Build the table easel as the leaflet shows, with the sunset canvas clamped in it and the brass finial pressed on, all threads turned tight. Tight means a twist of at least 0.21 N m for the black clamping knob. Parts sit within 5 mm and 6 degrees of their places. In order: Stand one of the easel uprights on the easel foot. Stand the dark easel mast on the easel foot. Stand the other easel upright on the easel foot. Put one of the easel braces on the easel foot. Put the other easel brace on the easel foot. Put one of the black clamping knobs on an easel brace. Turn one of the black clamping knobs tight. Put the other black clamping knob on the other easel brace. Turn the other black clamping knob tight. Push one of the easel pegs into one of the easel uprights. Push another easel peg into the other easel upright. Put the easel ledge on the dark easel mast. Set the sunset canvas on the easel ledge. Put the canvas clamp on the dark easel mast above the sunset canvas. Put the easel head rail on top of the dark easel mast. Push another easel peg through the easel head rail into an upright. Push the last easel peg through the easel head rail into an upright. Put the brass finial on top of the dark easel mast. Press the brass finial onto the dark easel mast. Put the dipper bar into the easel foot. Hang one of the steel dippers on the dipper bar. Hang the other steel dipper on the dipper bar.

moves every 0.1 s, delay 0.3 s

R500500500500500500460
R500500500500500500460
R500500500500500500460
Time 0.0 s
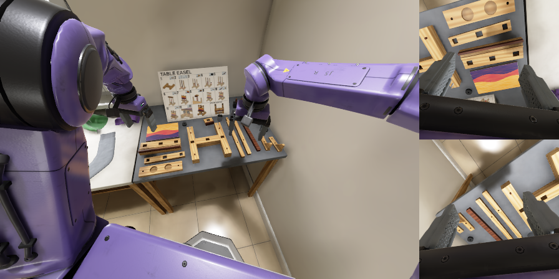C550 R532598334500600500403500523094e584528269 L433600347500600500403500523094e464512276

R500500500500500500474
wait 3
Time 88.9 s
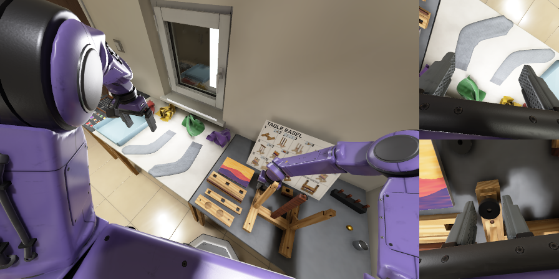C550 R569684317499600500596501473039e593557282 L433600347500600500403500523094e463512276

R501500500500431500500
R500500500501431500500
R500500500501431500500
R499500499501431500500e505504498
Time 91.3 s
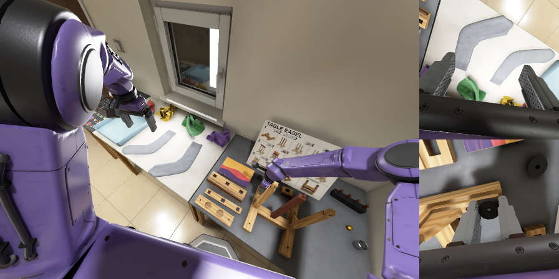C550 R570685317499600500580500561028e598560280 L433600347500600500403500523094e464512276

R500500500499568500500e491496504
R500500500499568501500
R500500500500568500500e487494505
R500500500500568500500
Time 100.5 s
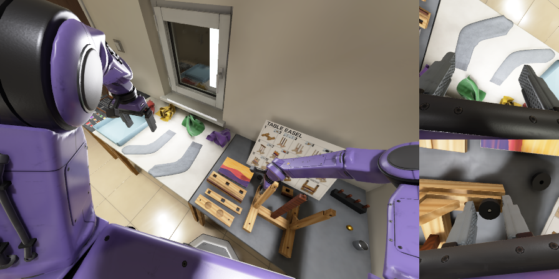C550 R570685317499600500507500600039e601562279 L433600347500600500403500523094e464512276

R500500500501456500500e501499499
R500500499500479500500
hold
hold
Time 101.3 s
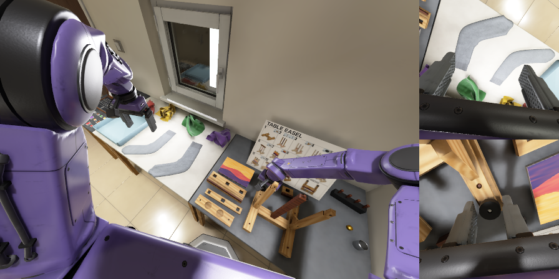C550 R570685317499600500430500572039e601562278 L433600347500600500403500523094e464512276

R499500500500569500500
R499500500499569500500
R499500500499569500500e495497503
R499500500499569500500
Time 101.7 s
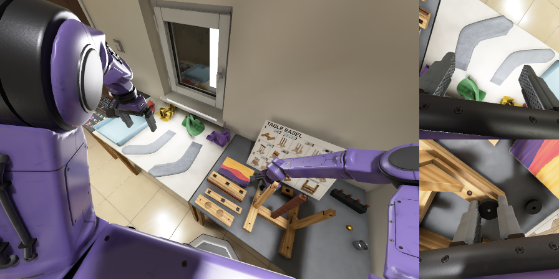C550 R570685317499600500494500600027e600561279 L433600347500600500403500523094e464512276

R499500500499569500500
R499500500499569500500e494498503
R499500500499569501500e493496503
R499500500499569501500
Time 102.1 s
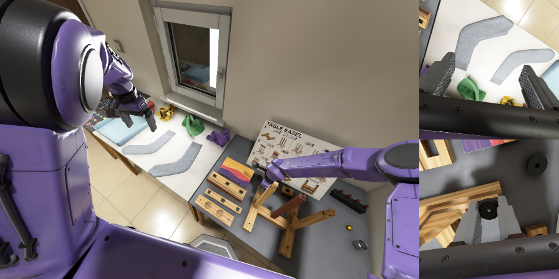C550 R570685317499600501574500568027e598561280 L433600347500600500403500523094e464512276

R499500500499569501500
R499500500499569501500e491496504
R499500500499569501500
R499500500499570501500
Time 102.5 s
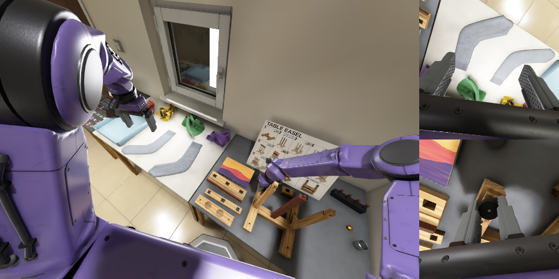C550 R570685317500600500599500486027e596559281 L433600347500600500403500523094e464512276

R499500500499569501500
R499500500499569501500e485494505
R499500500499569500500
R499500500499569500500
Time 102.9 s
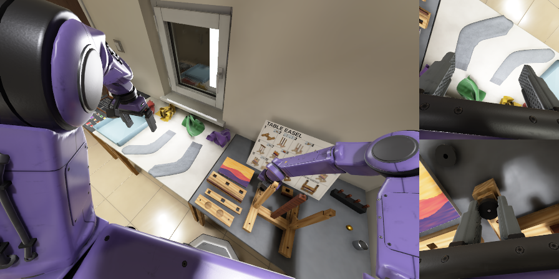C550 R570685317500600500551500414027e592557283 L433600347500600500403500523094e464512276

R499501500499569500500
R499501500499569500500
R499501500499565500500
R499500500499545501500
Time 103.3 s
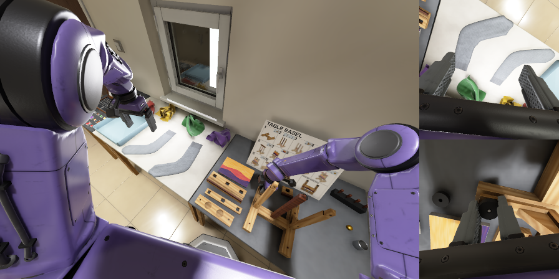C550 R570685317499600501465500406027e585554285 L433600347500600500403500523094e464512276

hold
hold
hold
R499500500499475501512
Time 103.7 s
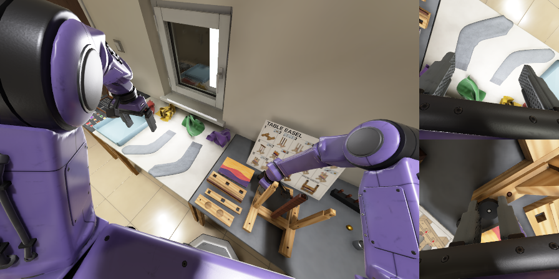C550 R570685317500600501417500444027e580553286 L433600347500600500403500523094e464512276

R498500500499450500500
R499501500500434500500e519506496
R500501500500431500500
R501500500500431501500
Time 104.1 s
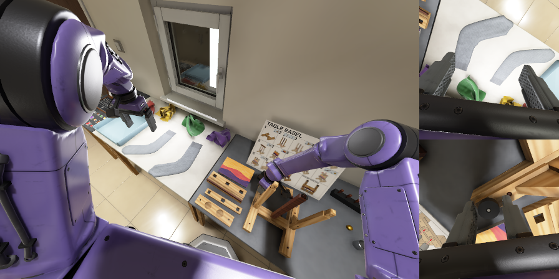C550 R570685317500600500436500423039e583553285 L433600347500600500403500523094e464512276

R500500500500431501500e518506494
R500500500501432500500
R500500500501431500500
R500499500501431500500
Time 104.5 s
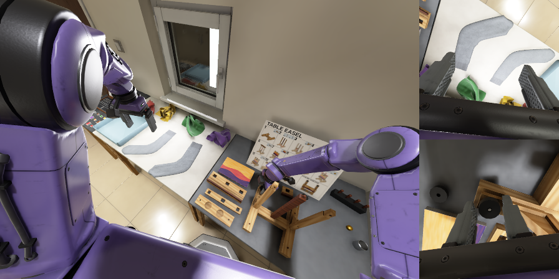C550 R569685317499600499519500402039e590556283 L433600347500600500403500523094e464512276

R500500499501431500500
R500500499501431500500e510505496
R500500500500431500500
R500500500500431500500
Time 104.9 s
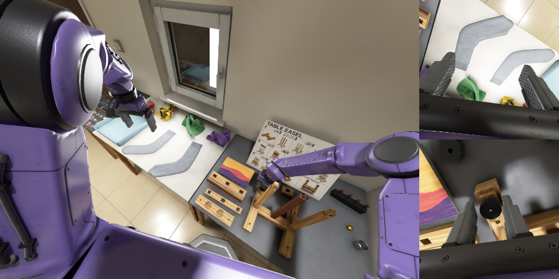C550 R570685317499600500588501453039e595558281 L433600347500600500403500523094e464512276

R500500501501431500500e507505497
R500500500501431500500
R500500500501431500500
R500500499500431500500e504503498
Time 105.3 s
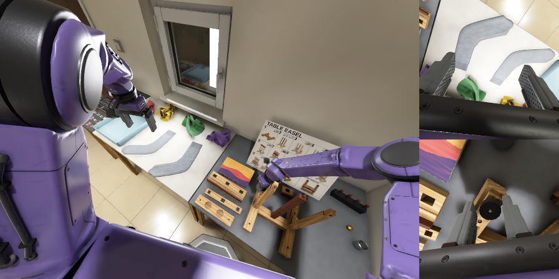C550 R570685317499600500592501539039e598560280 L433600347500600500403500523094e464512276

R500500499500431500500
R500500500500431500500
R500500500500431500500
R500500501501431500500e502501499
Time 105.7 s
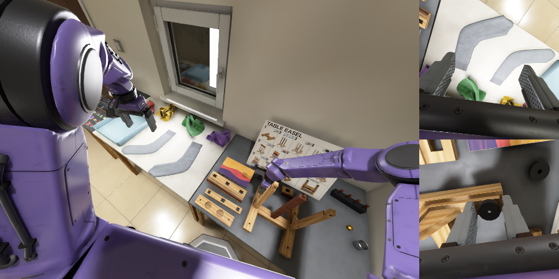C550 R569685317499600500528500596039e599561279 L433600347500600500403500523094e464512276

R500500500500436500500
R500500500500456500500
R500500500500479500500
hold
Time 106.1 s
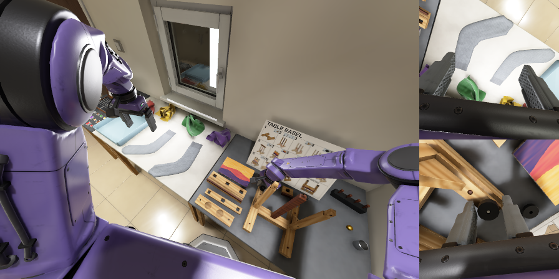C550 R569685317499600500444500583039e601562279 L433600347500600500403500523094e464512276

hold
hold
R500500499500522500461
R500500499500544500500
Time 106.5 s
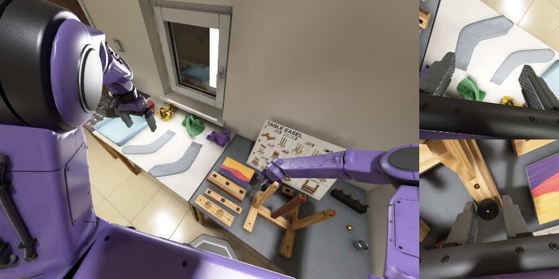C550 R569685317499600500430499571039e601563279 L433600347500600500403500523094e464512276

R500500499500559500500e498498501
R500500499499559500500
R500500499499550500500e496497502
R500500499499540500500
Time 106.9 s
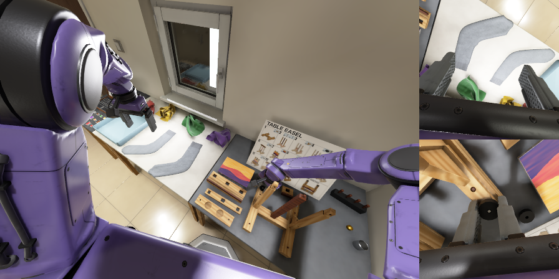C550 R569685317499600500467499594027e601562279 L433600347500600500403500523094e464512276

R500499499499533500500
R500499499499530500500
R500499499499530500500
R500499499499530500500
